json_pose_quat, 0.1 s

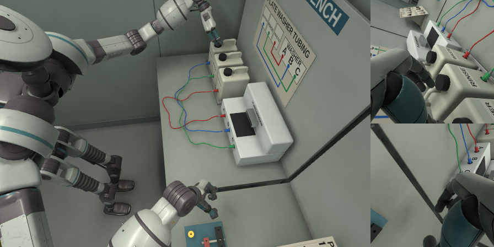R 703 -298 1009, 67 -31 -68, 5 93 -38, 31, tips 24 23 135, 24 94 137, 9 55 92. L 763 622 1125, 54 6 -84, -13 99 -1, 69, tips 21 -15 153, 30 -103 155, 6 -106 154. Base. Camera 589 -513 1894, -1 56 -83, 100 1 -1
{"right": {"position": [0.703, -0.298, 1.009], "rotation": [0.356, -0.045, 0.914, -0.188], "gripper": 0.031, "thumb": [0.024, 0.023, 0.135], "index": [0.024, 0.094, 0.137], "middle": [0.009, 0.055, 0.092]}, "left": {"position": [0.763, 0.622, 1.125], "rotation": [0.284, -0.063, 0.957, 0.011], "gripper": 0.069, "thumb": [0.021, -0.015, 0.153], "index": [0.030, -0.103, 0.155], "middle": [0.006, -0.106, 0.154]}, "base": [0.000, 0.000, 0.000]}

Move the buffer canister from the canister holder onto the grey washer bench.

{"right": {"position": [0.703, -0.298, 1.010], "rotation": [0.357, -0.045, 0.914, -0.187], "index": [0.024, 0.094, 0.136], "middle": [0.009, 0.055, 0.093]}, "left": {"position": [0.797, 0.656, 1.123], "rotation": [0.287, -0.062, 0.956, 0.017], "gripper": 0.051, "thumb": [0.021, -0.024, 0.153], "index": [0.030, -0.092, 0.155], "middle": [0.006, -0.096, 0.154]}}
